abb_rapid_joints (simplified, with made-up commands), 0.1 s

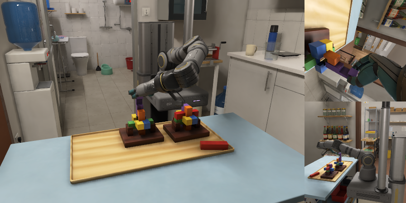R joints -10 66 -59 59 -12 96 33, 411 -258 995, -87 0 -50, 0 -100 0, 19, tips 13 24 104, 17 55 105, 3 55 105. Torso joints 526. Base. Camera 1185 -461 1274, -89 29 -35, 31 95 0
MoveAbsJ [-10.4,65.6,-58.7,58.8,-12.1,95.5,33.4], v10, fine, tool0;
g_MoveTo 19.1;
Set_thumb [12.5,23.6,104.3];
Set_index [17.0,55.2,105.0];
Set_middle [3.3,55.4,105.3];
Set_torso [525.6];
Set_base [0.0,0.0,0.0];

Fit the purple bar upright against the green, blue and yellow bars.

MoveAbsJ [-9.7,66.4,-58.1,57.8,-11.6,95.7,33.5], v40, fine, tool0;
g_MoveTo 4.3;
Set_thumb [13.9,34.8,101.0];
Set_index [16.9,48.1,103.1];
Set_middle [3.7,50.9,103.3];
Set_base [-0.2,0.0,0.0];
